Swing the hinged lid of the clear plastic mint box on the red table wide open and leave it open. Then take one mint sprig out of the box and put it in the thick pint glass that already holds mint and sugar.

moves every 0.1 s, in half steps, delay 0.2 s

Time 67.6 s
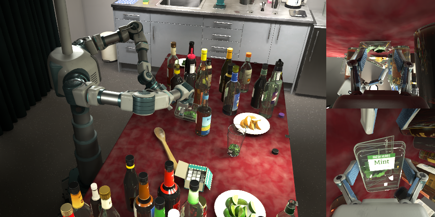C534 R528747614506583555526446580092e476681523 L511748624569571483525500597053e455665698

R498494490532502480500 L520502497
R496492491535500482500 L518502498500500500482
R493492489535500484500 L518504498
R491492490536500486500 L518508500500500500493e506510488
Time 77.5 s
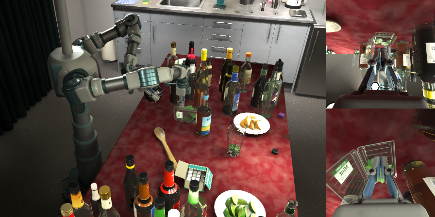C534 R524744619501600500539499592001e480665555 L489735620569570483525500597001e451654697

hold
hold
hold
R493460489
R491422477500498502500
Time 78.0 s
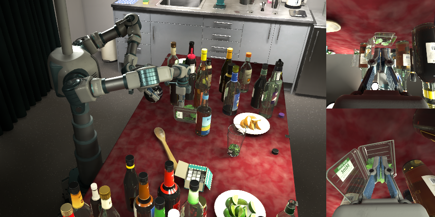C534 R524744619500600500539500592001e480666555 L489735620569570483525500597001e451654697

R488402466501498504500
R484406456501502506500
R481420443504508509500
R478438429507518513500e479474433
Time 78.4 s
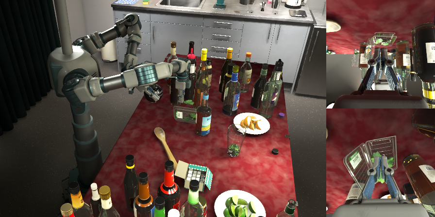C534 R523729614499600501538499592001e477657547 L489735620569570482525500597001e451654697

R474450412507534515500
R473456400510548518500
R474460397513558520500
R483464399515564519500
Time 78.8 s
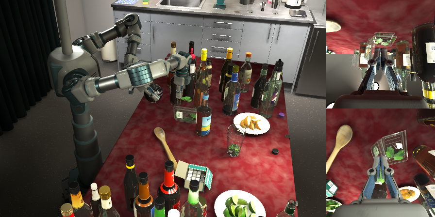C534 R518716597492599507555499584001e471652528 L489735620569570482525500597001e451654697

R500468410519568518500
R519472420522570515500e461516429
R535474428525570511500e464516441
R544476434526570506500
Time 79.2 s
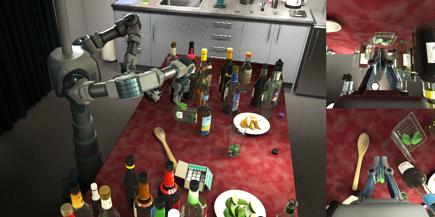C534 R517709576486595527588499548001e461655508 L489735620569570483525500597001e451654697

R553478437527570502500
R558480438527568500500
R564482440526568498500
R569486443525570494500e477520470
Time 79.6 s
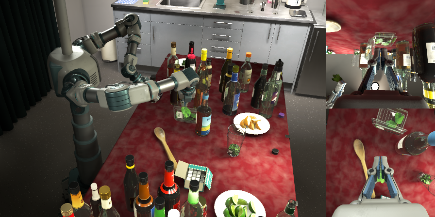C534 R528705561502587549600499497001e453660497 L489735620569570483525500597001e451654697

R574492448522570489500e480518476
R577494452521570483500e487526478
R582496455518570479500
R582498455517568478500e498518492
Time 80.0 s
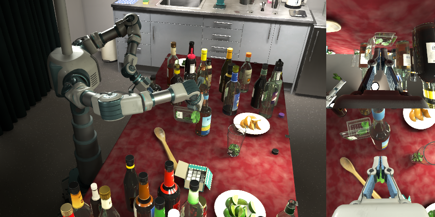C534 R544703548534576555585500448001e449665491 L489735620569570483525500597001e451654697

R575498460515562478500e502508500
R566498464514556478500e512508506
R550496476508542482500e514508509
R534496486505528487500e514510509
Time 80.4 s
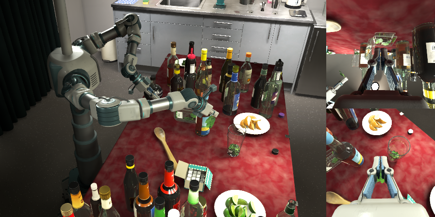C534 R561703538568562540552499414001e448667490 L489735620569570483525500597001e451654697

R516496496503514493500e512508508
hold
hold
hold
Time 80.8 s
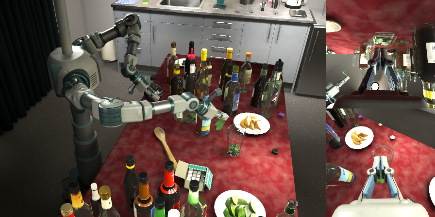C534 R568703535578555530536500407001e450668491 L489735620569570483525500597001e451654697

R497496503
hold
R516498509
R549500517500502498500
R573502524
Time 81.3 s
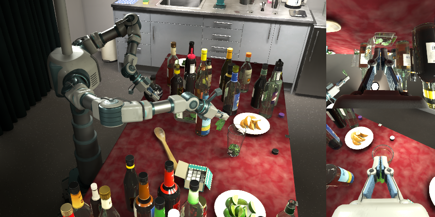C534 R569703535578555530536500407001e451668492 L489735620569570483525500597001e451654697

R578506525
R563512523
R538520516
R518530508
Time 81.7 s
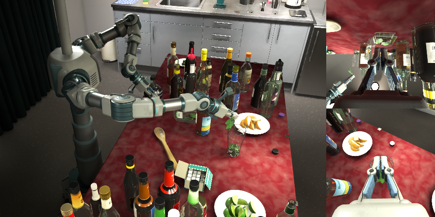C534 R584705540578555530535500406001e464671505 L489735620569571483525500597001e451654697

R507540505
R503546503
R498544502
R495542503
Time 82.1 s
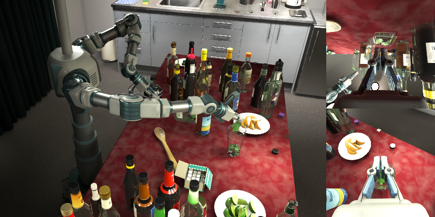C534 R589713541579554529535500406001e467676508 L489735620569570483525500597001e451654697

R495540503
R494534501
R495526503
R495514503
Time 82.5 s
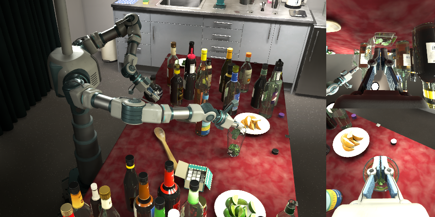C534 R589724541579554529535500406001e468681508 L489735620569570483525500597001e451654697

hold
hold
hold
hold
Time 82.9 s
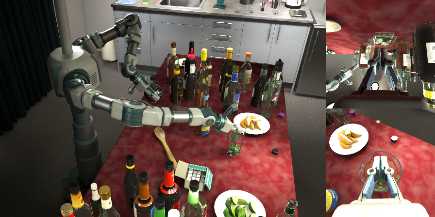C534 R589727541579554529535500406001e468682509 L489735620569570483525500597001e451654697

hold
R495494505
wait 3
R495496503498500500510
hold
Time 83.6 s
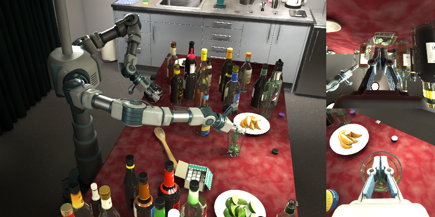C534 R589727542579554529535500406001e468681509 L489735620569570483525500597001e451654697

R495494503500500500500
hold
R492486502
R487470499
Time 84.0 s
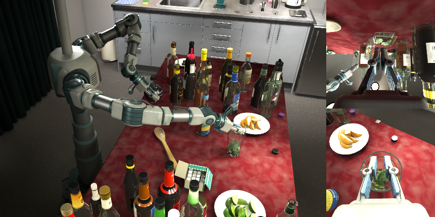C534 R589727542579555529535500406016e468681509 L489735620569570483525500597001e451654697

R481452496500500500507
R472438494e484462483
R463430490498500500526e474458475
R452426488
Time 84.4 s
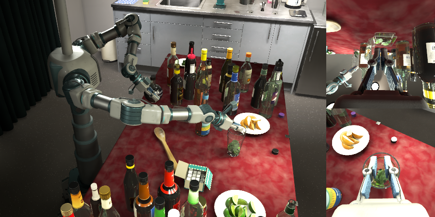C534 R587720541579555529535500406022e465675505 L489735620569570483525500597001e451654697

R443432482500500500530
R433434478
R432446479500500502517
R441458483
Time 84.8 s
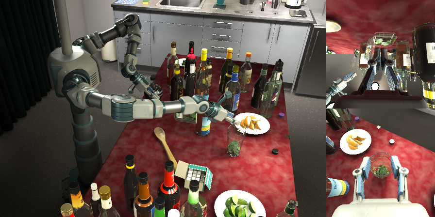C534 R577705537579554529535499406059e455668495 L489735620569570482525500597001e451654697

R461474490
R483488498
hold
hold
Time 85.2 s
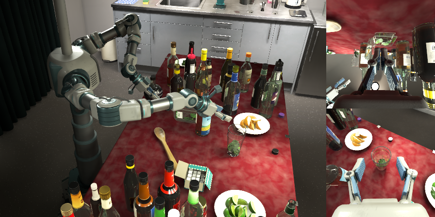C534 R566698533579555529535499406070e448667490 L489735620569570483525500597001e451654697

hold
hold
hold
hold
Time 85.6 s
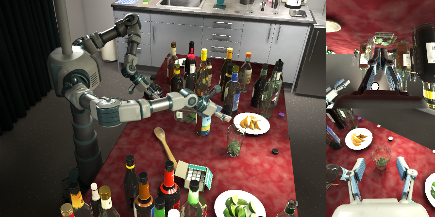C534 R566698533578555529535500406070e448667490 L489735620569570483525500597001e451654697

hold
hold
hold
hold
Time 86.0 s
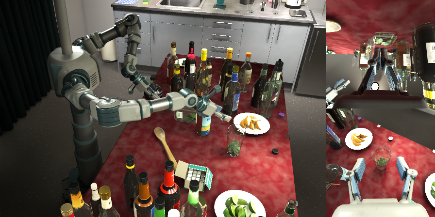C534 R566698533578555529535500406070e448667490 L489735620569570483525500597001e451654697

hold
hold
hold
hold
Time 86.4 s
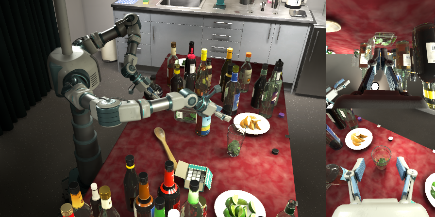C534 R566698533578555529535500406070e448667490 L489735620569570483525500597001e451654697

done
